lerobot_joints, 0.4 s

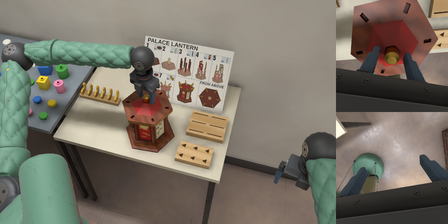R joints 15 113 6 118 119 -97 28, 510 -537 340, 0 0 -100, 0 -100 0, 110. L joints 108 40 -90 113 108 -95 68, 666 93 244, 0 0 -100, -10 -99 0, 50. Torso joints 467. Base. Camera -48 -439 1236, 54 33 -78, 50 -87 -2
{"right_j1.pos": 14.6, "right_j2.pos": 112.6, "right_j3.pos": 6.0, "right_j4.pos": 118.2, "right_j5.pos": 119.5, "right_j6.pos": -97.1, "right_j7.pos": 28.4, "right_grip.pos": 100, "left_j1.pos": 108.4, "left_j2.pos": 40.0, "left_j3.pos": -89.6, "left_j4.pos": 112.8, "left_j5.pos": 107.7, "left_j6.pos": -95.4, "left_j7.pos": 68.0, "left_grip.pos": 46, "t1.pos": 467.1, "forward.pos": 0.0, "left.pos": 0.0, "turn_left.pos": 0.0}

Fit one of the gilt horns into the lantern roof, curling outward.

{"right_j1.pos": 14.6, "right_j2.pos": 112.7, "right_j3.pos": 6.1, "right_j4.pos": 118.2, "right_j5.pos": 119.5, "right_j6.pos": -97.1, "right_j7.pos": 28.4, "right_grip.pos": 100, "left_j1.pos": 111.5, "left_j2.pos": 41.7, "left_j3.pos": -89.0, "left_j4.pos": 110.5, "left_j5.pos": 110.1, "left_j6.pos": -98.0, "left_j7.pos": 67.4, "left_grip.pos": 46, "t1.pos": 466.7, "forward.pos": 0.0, "left.pos": 0.0, "turn_left.pos": 0.0}
